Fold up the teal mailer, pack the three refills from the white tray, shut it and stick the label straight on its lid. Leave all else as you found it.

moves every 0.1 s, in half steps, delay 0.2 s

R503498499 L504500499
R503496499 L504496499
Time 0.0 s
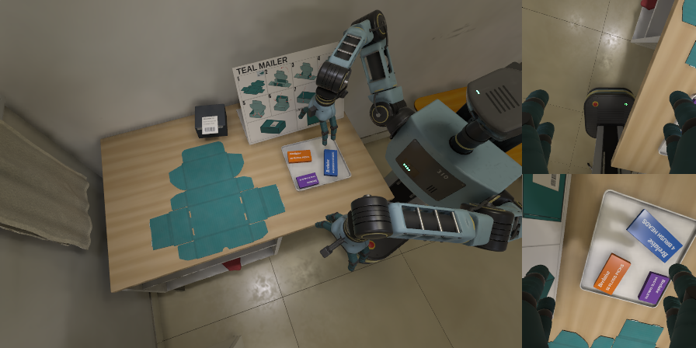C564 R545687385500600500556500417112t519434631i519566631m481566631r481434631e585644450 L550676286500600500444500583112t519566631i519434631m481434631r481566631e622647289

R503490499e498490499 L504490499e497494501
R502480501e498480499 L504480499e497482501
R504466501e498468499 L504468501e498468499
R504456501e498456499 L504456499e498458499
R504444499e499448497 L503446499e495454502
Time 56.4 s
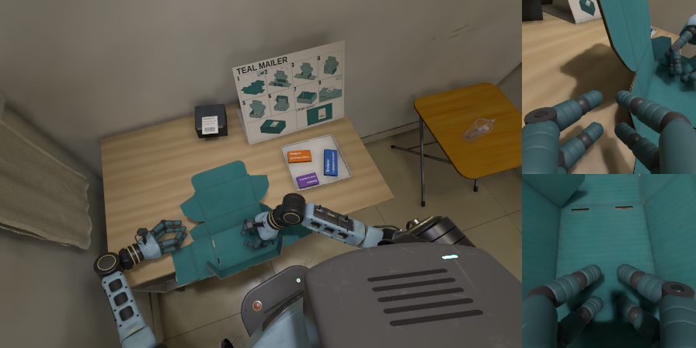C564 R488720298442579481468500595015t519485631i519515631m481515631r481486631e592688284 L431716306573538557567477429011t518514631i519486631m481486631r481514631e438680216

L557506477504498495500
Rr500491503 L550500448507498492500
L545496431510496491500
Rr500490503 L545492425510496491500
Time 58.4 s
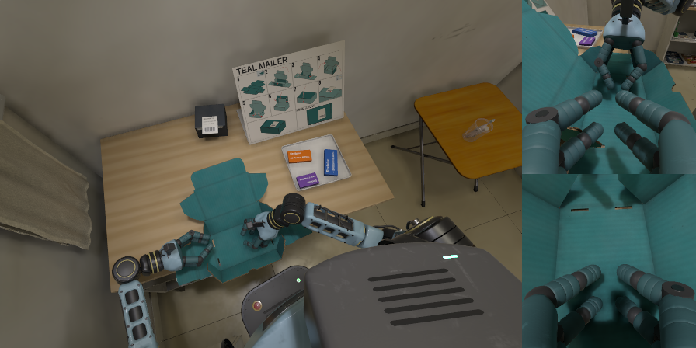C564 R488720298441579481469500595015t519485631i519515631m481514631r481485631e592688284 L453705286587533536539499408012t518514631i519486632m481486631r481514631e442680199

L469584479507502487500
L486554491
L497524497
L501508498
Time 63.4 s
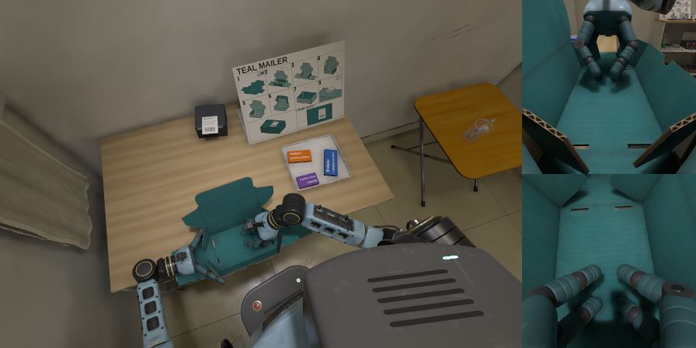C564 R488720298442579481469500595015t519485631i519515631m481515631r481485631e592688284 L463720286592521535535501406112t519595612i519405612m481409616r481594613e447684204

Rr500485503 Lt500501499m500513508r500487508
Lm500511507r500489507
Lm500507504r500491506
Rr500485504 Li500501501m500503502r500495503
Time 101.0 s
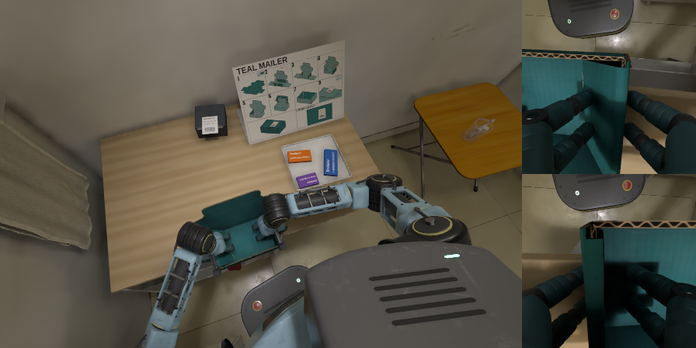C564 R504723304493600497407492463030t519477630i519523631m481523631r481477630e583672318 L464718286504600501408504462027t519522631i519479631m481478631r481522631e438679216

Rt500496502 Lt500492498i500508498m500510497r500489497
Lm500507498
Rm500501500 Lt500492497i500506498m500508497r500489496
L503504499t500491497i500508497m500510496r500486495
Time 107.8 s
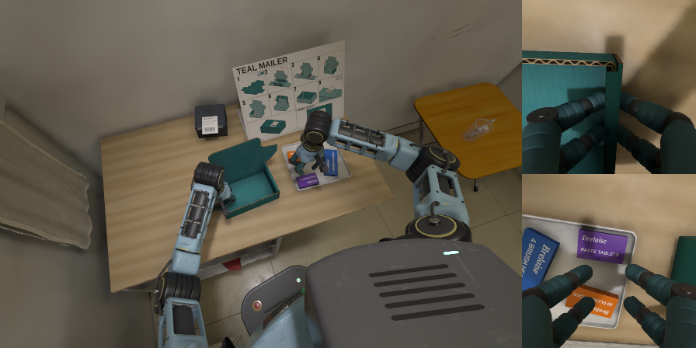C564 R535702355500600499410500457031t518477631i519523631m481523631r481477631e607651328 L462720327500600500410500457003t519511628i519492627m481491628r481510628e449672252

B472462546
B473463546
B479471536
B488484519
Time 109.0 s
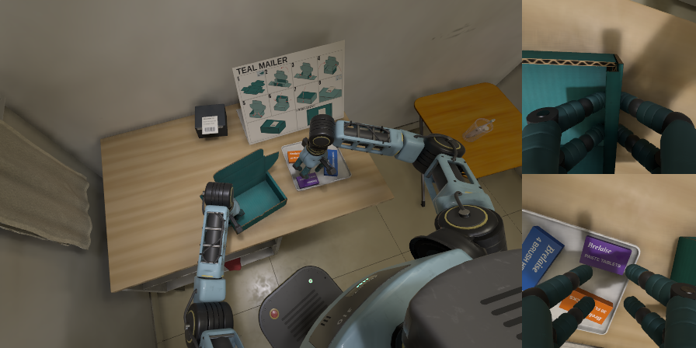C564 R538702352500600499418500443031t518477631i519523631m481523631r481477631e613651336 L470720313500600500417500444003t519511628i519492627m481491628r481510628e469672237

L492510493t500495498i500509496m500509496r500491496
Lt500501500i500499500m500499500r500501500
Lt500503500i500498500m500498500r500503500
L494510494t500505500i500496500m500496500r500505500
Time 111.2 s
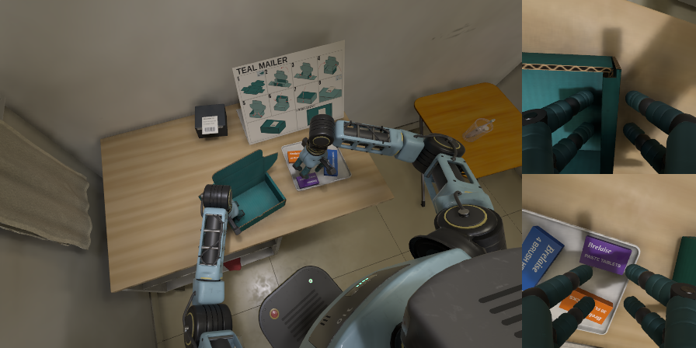C564 R539702352500600499416500445034t518475631i519525631m481525631r481476631e613651336 L469720312500600500417500444030t519523631i519477631m481477631r481523631e468672236

R605502569502582501500 L487408502
R627504585500588500500 L477436494
R629504585501584498500 L470468489500504500500
R596500563501562498500 L473498486498502499500
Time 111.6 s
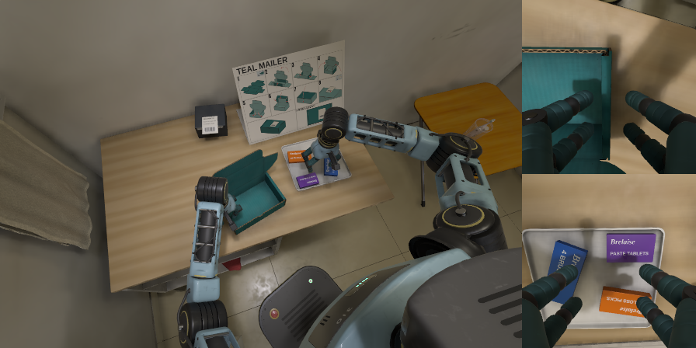C564 R553702362499600500401499484059t518462631i519538631m481537631r481463631e624646333 L467706313500600501415501447030t519523631i519477631m481477631r481523631e465669238

R553498536 L482514490
L492520493
R506498502 L497522497
L499518497
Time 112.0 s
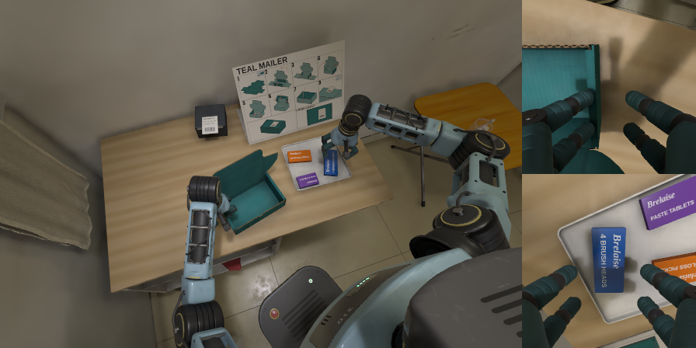C564 R565703370500600500401500511060t518462631i519538631m481538631r481462631e630641331 L464707312501600500415501447030t519523631i519477631m481477631r481523631e464669237

hold
L499506497i500499501
L498492495498498499500
L490464486497484490500i500498502
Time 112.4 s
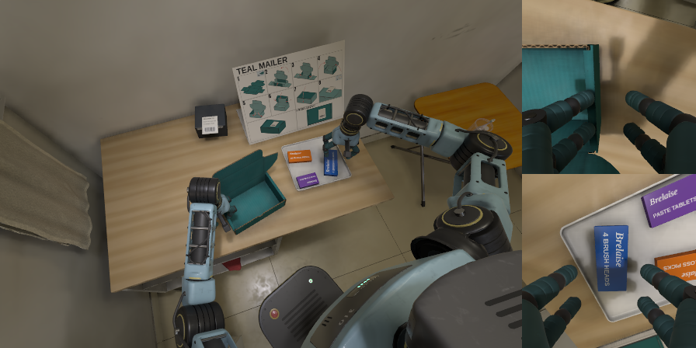C564 R565703370500600500401500511060t518462631i519538631m481538631r481462631e630641331 L464708312501600501415501448029t519523631i519478630m481478630r481523631e464669237

L481436474493468476500m500499501e473478499
L473410461490450461500e453464490
L466398452488438449500e437452480
L462392446486428442500i500501499e433450468
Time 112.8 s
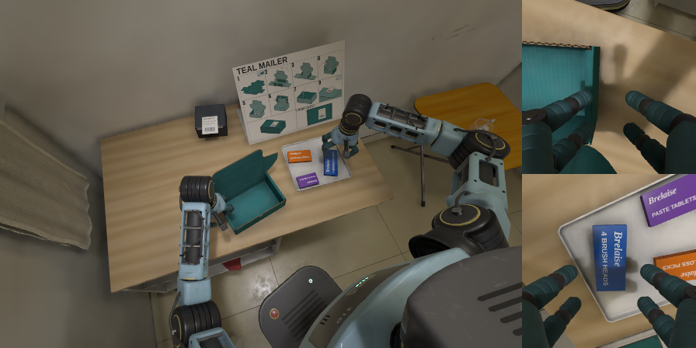C564 R565703371500600500401500511060t518462631i519538631m481538631r481462631e630641331 L462700309511599499423508436031t519523631i519476632m481476631r481523631e461666236

L459392447486426438500e434450460
L459396460484424437500e437448461
L461402478485424435500e444446466
L464410506485422435500e455446478
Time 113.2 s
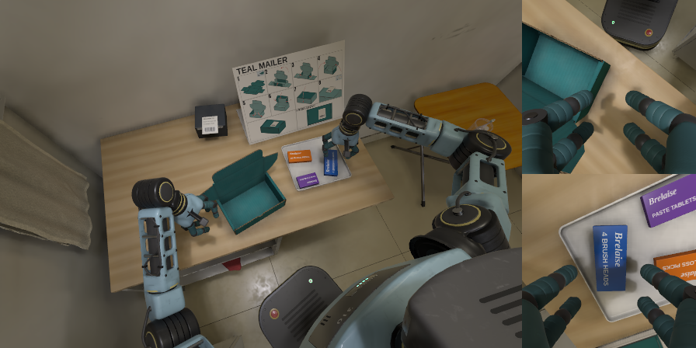C564 R565703370500600500401500511060t518462631i519538631m481538631r481462631e630641331 L456684302541591502459521411030t519523631i519477631m481476632r481523631e450659230

L465418532485422435500e465446490
L467426552486422438500e481460506
L467432563486422438500e493474514
L469434570486422438500
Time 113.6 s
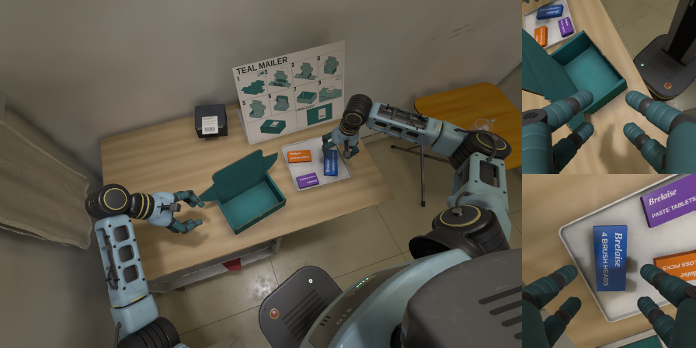C564 R565703370500600500401500511060t518462631i519538631m481538631r481462631e631641331 L451670306566573518506519402030t519523631i519477631m481476632r481523631e444651228

L472438567487426440500
L479454548492446457500
L489474526
hold
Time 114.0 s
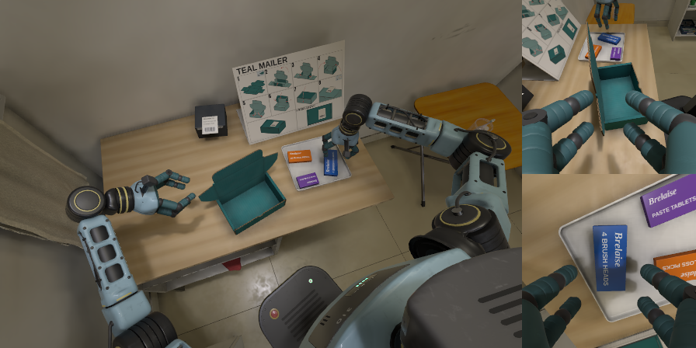C564 R565703370500600500401500511060t518462631i519538631m481538631r481462631e631641331 L447660317574553542547503412030t519523631i519477631m481476632r481523631e444649230

hold
hold
hold
hold
hold
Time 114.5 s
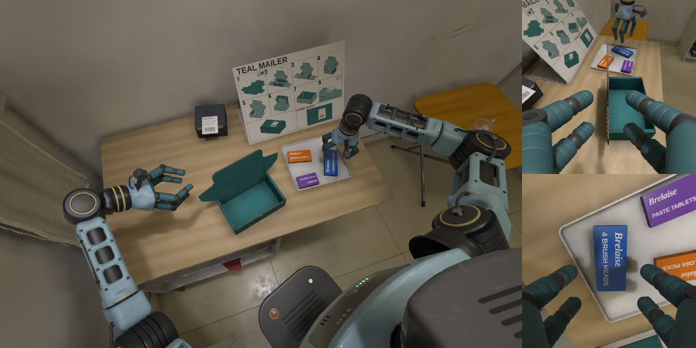C564 R565703370500600500401500511060t518462631i519538631m481538631r481462631e631641331 L446658318574550545552500415030t519523631i519477631m481476632r481523631e445650230

R499498497
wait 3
R499526497t500501500i500499500m500499500r500501500
R497554497t500505500i500493500m500492500r500507500
R497574497t500501500i500499500m500499500r500501500
R497576497500498500500t500506499i500491499m500491499r500509499
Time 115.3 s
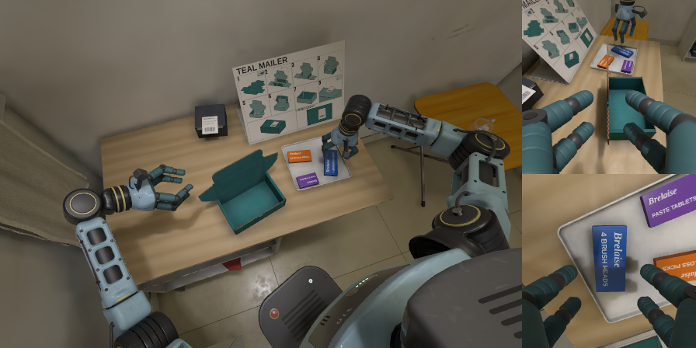C564 R564706370500600500401500511058t518463631i519537631m481536631r481464631e630643331 L446658318574550545552500415030t519523631i519477631m481476632r481523631e445650230

R499568497t500499500i500501500m500502500r500498500
R499560497
R499550497
R499542497
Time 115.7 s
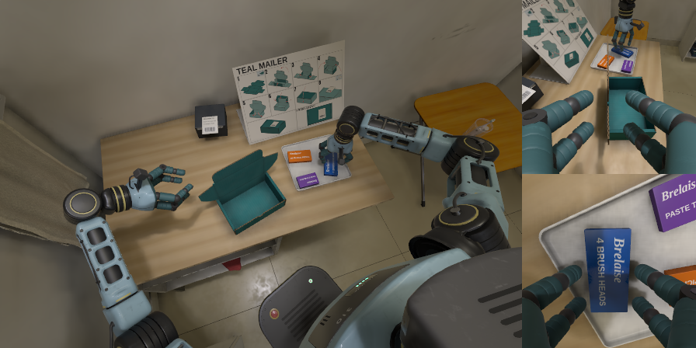C564 R564717370500600500401500510052t518465631i519534631m481534631r481466631e628647330 L446659318574550545552500415030t519523631i519477631m481476632r481523631e445650230

R501528498
Ri500501500
hold
hold
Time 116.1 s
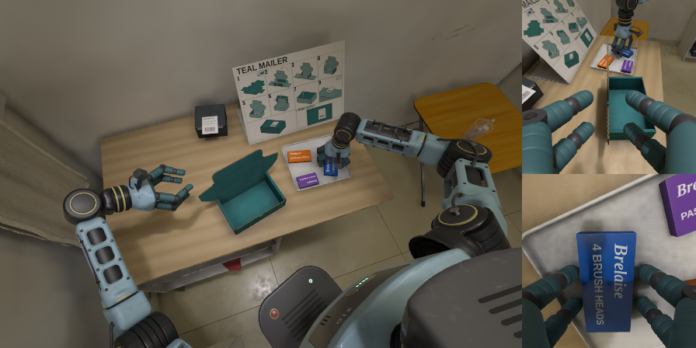C564 R564723370500600500401500510055t518464631i519535631m481536631r481464631e626649330 L446658318574550545552500415030t519523631i519477631m481476632r481523631e445650230

Ri500501500
hold
Rt500505500i500495500m500495500r500505500
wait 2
Rt500505500i500495500m500496500r500505500
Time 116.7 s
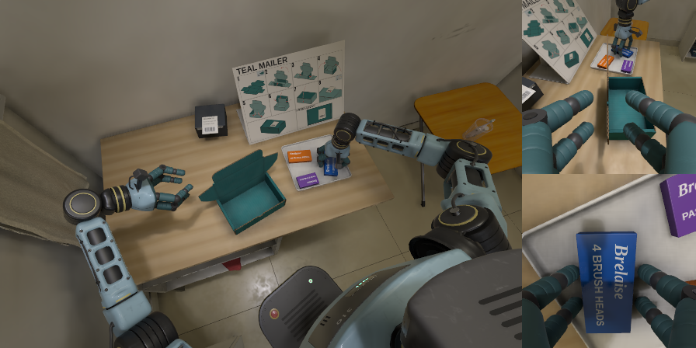C564 R564723370500600500401500510051t518467631i519534631m481533631r481466631e626650330 L446658318574550545552500415030t519523631i519477631m481476632r481523631e445650230

Rt500502500i500497500r500503500
Rt500505499i500492499m500492499r500509499
Rt500508498i500486497m500486497r500513497
Rr500514497
hold
Rt500507499r500512498
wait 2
R503498499
R503490499
R501474498
R501454498
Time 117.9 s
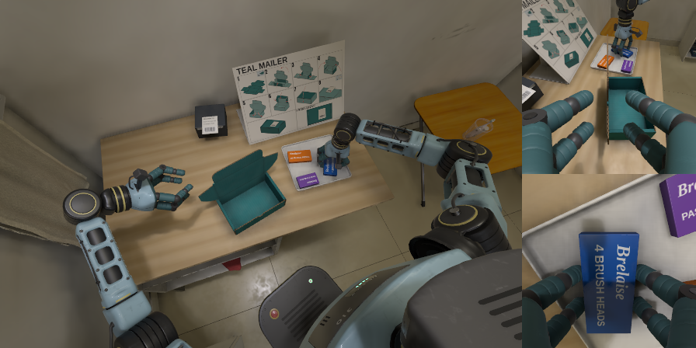C564 R564723370500600500401500510045t518470631i519531631m481530631r481469631e627649330 L446659318574550545552500415030t519523631i519477631m481476632r481523631e445650230

R498428495500498500500
R494406494500496500500
R474404478500482500500
R441424456500462500500
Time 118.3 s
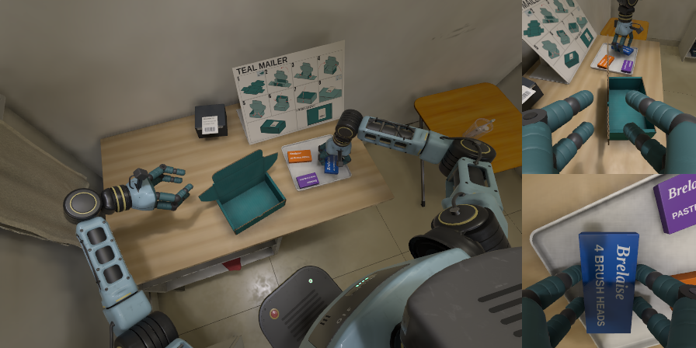C564 R564715370500600500400500510045t518470631i519531631m481530631r481469631e628646331 L446658318574550545552500415030t519523631i519477631m481476632r481523631e444650230

R411450435500442500500
R389470419500428500500
R378480413500426500500
R375484410500432500500e402540521
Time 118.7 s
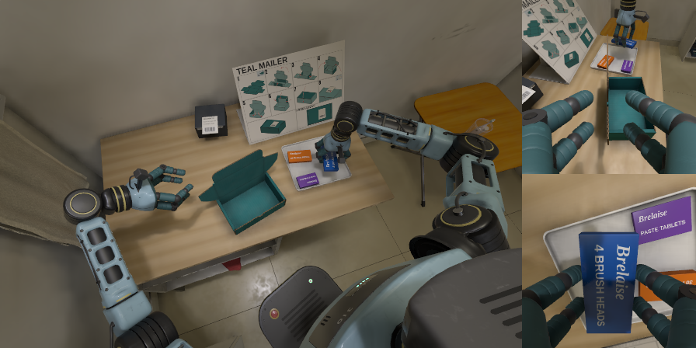C564 R554704364500600500401500489045t518470631i519531631m481530631r481469631e623648333 L446658318574550545552500415030t519523631i519477631m481476632r481523631e445650230

R373488409500444500500e390538517
R370492410500460500500e382534511
R370496412500476500500
R369500414499488502500
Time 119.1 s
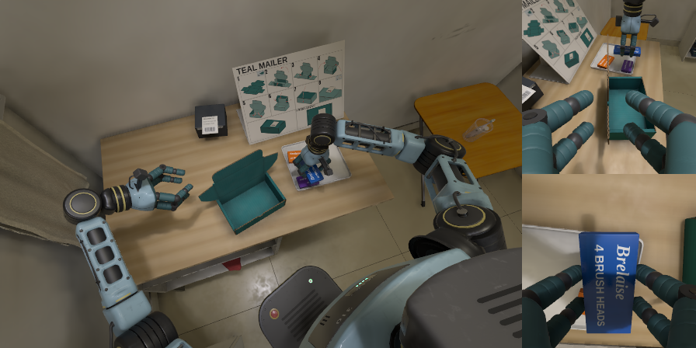C564 R534702350500600500411501454045t518470631i519530631m481530631r481469631e607654336 L446659318574550545552500415030t519523631i519477631m481476632r481523631e444650230

R369500414
R369502414
R369500414
R368500416
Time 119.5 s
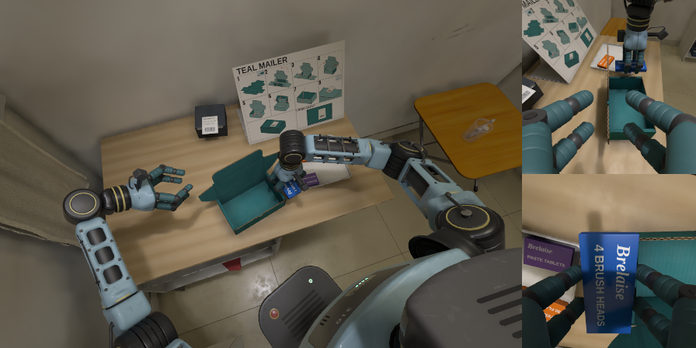C564 R513702337500600500415500448045t518470631i519531631m481530631r481469631e586658334 L446659318574550545552500415030t519523631i519477631m481476632r481523631e444650230

R394500429
R432500453
hold
hold
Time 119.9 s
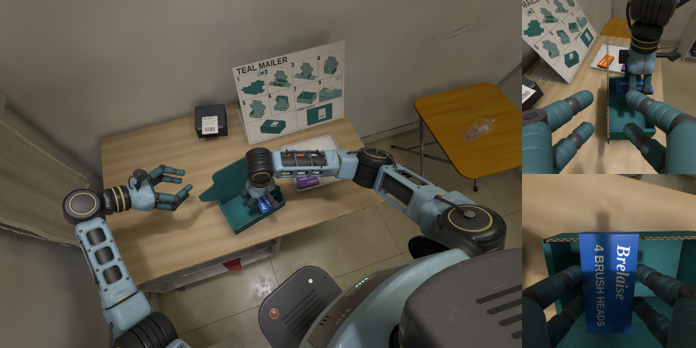C564 R493702325501600500415501447045t518470631i519531631m481530631r481469631e568659329 L446659318574550545552500415030t519523631i519477631m481476632r481523631e444650230

hold
hold
hold
hold
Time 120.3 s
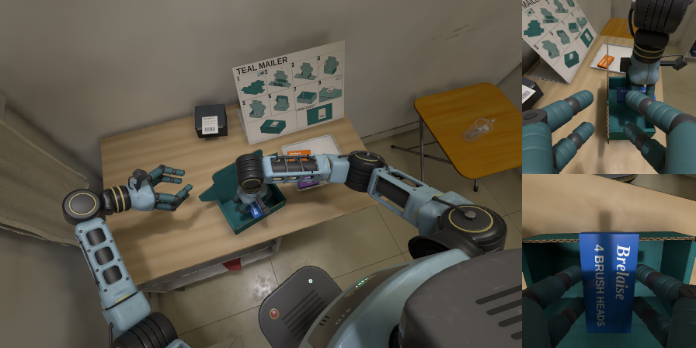C564 R491702323500600500415500448045t518470631i519531631m481530631r481469631e567659328 L446659318574550545552500415030t519523631i519477631m481476632r481523631e444650230

hold
R504500501
hold
hold
hold
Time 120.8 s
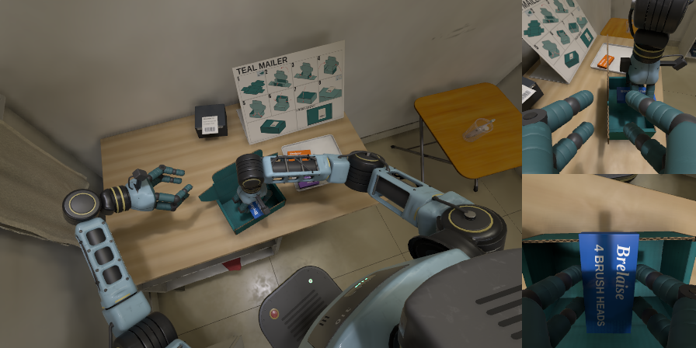C564 R491702323500600500415500448045t518470631i519531631m481530631r481469631e567659328 L446659318574550545552500415030t519523631i519477631m481476632r481523631e444650230

R495514515500498500500
R486532527
R486552529502496501500
R489566519
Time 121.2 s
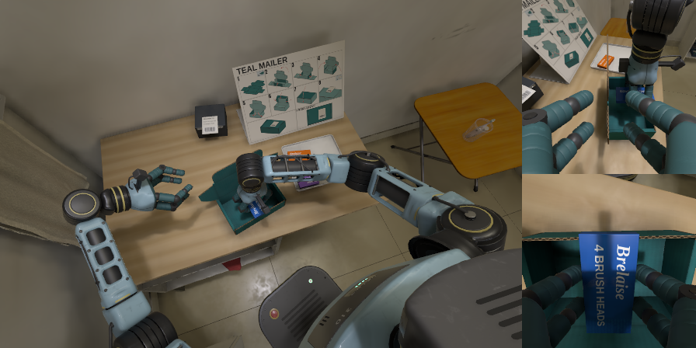C564 R490704325500600500415500447045t518470631i519531631m481530631r481469631e566659328 L446658318574550545552500415030t519523631i519477631m481476632r481523631e445650230

R495574509
R499574504
R502566501
R502554501
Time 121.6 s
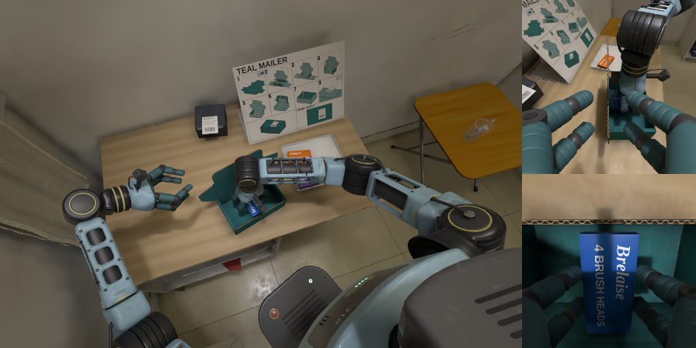C564 R488715328500600500416500446045t518470631i519531631m481530631r481469631e565661326 L446659318574550545552500415030t519523631i519477631m481476632r481523631e444650230

R501538504
R497524508
hold
hold
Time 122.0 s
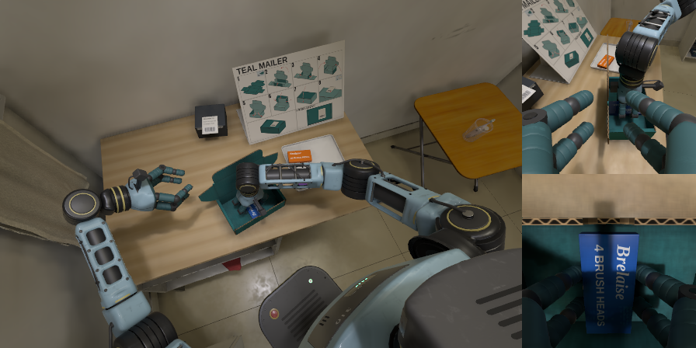C564 R488723328500600501416500446045t518470631i519530631m481530631r481469631e565663324 L446659318574550545552500415030t519523631i519477631m481476632r481523631e444650230

R501504503
hold
hold
hold
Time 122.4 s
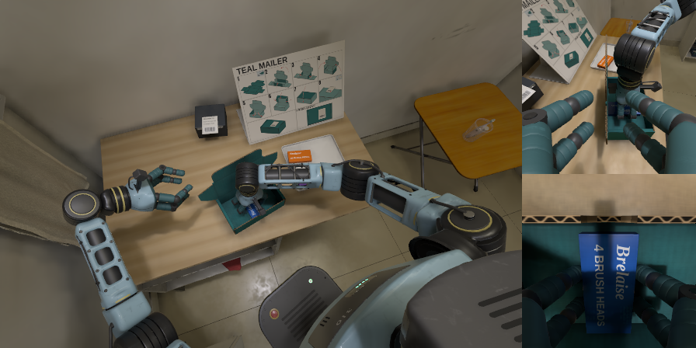C564 R488723329500600501416500446045t518470631i519530631m481530631r481469631e564662324 L446658318574550545552501415030t519523631i519477631m481476632r481523631e445650230

Rt500504500i500494499m500494499r500506499
Rt500499500i500499500m500499500r500499500
Rt500498500i500502500m500502500r500498500
Rt500495500i500504500m500504500r500496500
Rt500495500i500505500m500505500r500496500
hold
Ri500505500m500504500r500496500
Rt500497500
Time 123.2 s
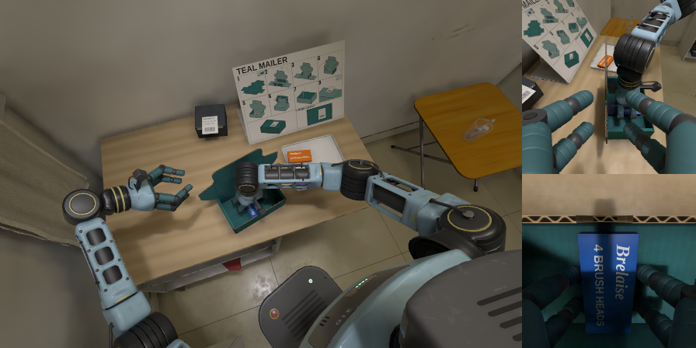C564 R488723329500600501416500446052t518465630i519533630m481534631r481465631e564662324 L446659318574550545552500415030t519523631i519477631m481476632r481523631e445650230

Ri500505500
Rt500497500m500502500r500497500
R504498499
R504490499t500497501i500502501
R503464499t500498501
R503428497498502499500t500500501i500499500r500501500
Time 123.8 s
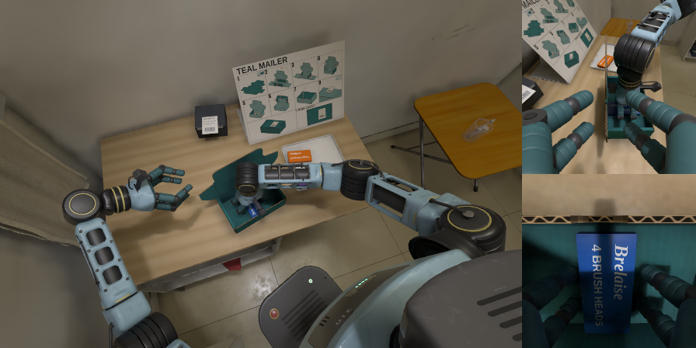C564 R488723329500600501416500446059t518463630i519538630m481536630r481462630e565663324 L446659318574550545552500415030t519523631i519477631m481476632r481523631e445650230

R513404500t500502500i500498500
R530398504
R562414516t500501500r500501501
R598434530
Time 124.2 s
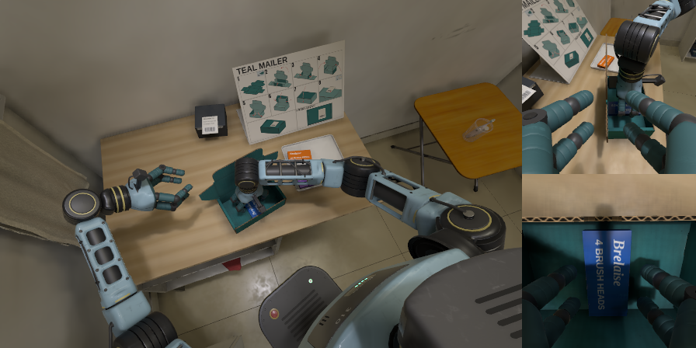C564 R488713329500600500415500447059t518462631i519538631m481537630r481462630e566660327 L446659318574550545552500415030t519523631i519477631m481476632r481523631e444650230

R626456546e614490544
R642474560e630486541
R645486570m500500501
R642494577499498497500
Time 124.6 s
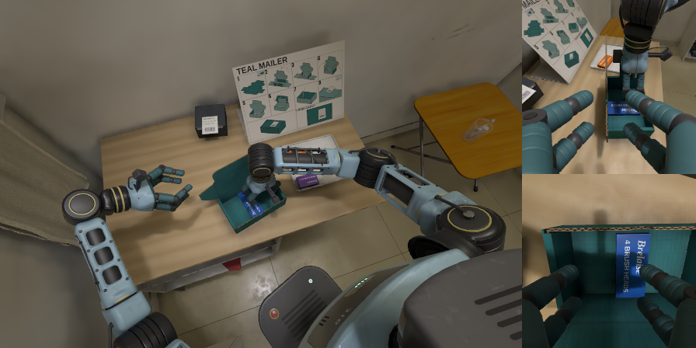C564 R503702334499600500415499447058t518463631i519537631m481537630r481463631e582658334 L446659318574550545552500415030t519523631i519477631m481476632r481523631e445650230

R630498582499490497500
R614500585501474498500
R588500588501452498500
R559502593501428498500
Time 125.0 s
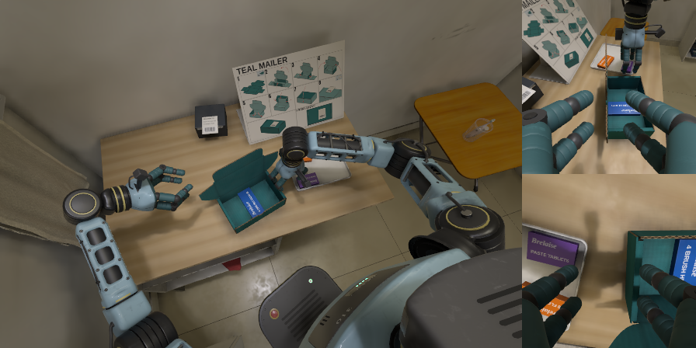C564 R524702346499600500417499444058t518463631i519537631m481537631r481463631e602654336 L446658318574550545552500415030t519523631i519477631m481476632r481523631e444650230

R535502595501408498500
R519504598500394500500 L501500498
R512504599502386501500
R508502598502382501500
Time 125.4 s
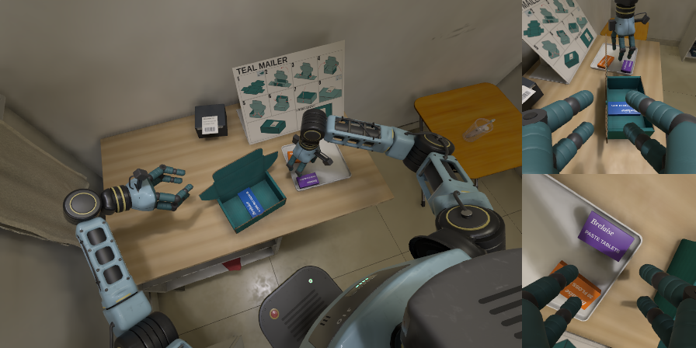C564 R534702361500600499444499417058t518463631i519537631m481537631r481463631e607650338 L446658318574550545552500415030t519523631i519477631m481476632r481523631e445650230

R506502580504400501500
R505500553502434501500
hold
R500498506
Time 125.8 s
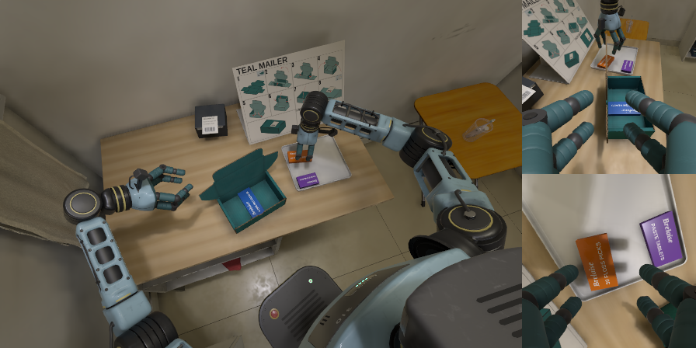C564 R535703376500600499500499400058t518463631i519537631m481537631r481463631e603647340 L446659318574550545552500415030t519523631i519477631m481476632r481523631e444650230

R500498500503498499500
hold
hold
R499526496t500501500i500499500m500499500r500501500
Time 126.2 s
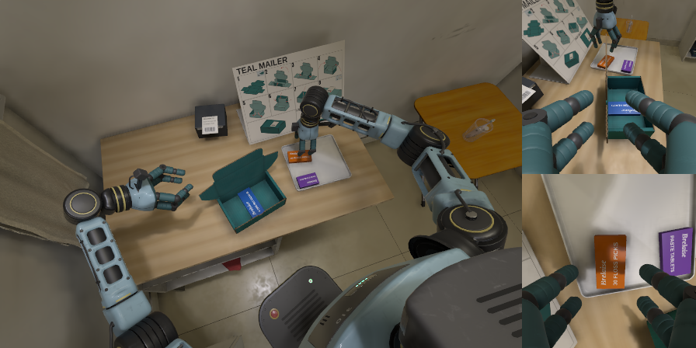C564 R535703378500600500509500400058t518463631i519537631m481537631r481463631e602647340 L446659318574550545552500415030t519523631i519477631m481476632r481523631e445650230

R496554494t500505500i500492500m500492499r500508499
R496574492t500501500i500499500m500499500r500501500
R494576494502500501500t500507499i500489499m500489498r500511498
R496570494t500499500i500502500m500502500r500498500
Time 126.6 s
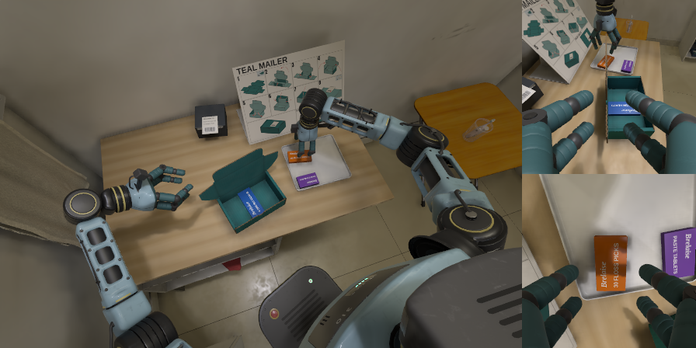C564 R535707377500600500509500400053t518465631i519534631m481534631r481466631e601649339 L446659318574550545552500415030t519523631i519477631m481476632r481523631e444650230

R498560495
R499550496
R501540496
R503528497
